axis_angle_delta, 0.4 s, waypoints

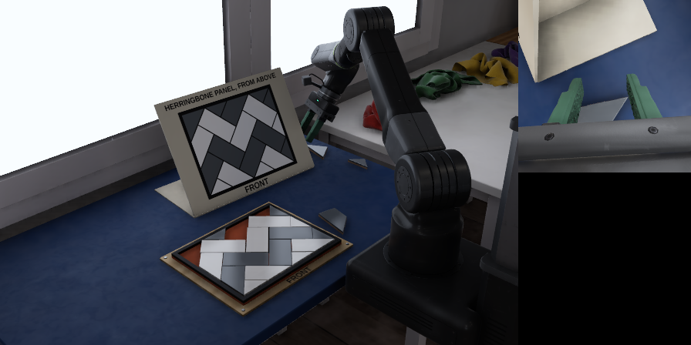R 667 -302 58, 20 49 -85, 92 -39 -1, 48. Base. Camera -539 1053 903, 63 -61 -47, -70 -72 -1

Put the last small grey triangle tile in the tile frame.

position: -7.5 -2.9 -0.2; rotation: -0.34 0.28 -0.90 33.4
base: 0.0 0.0 0.0
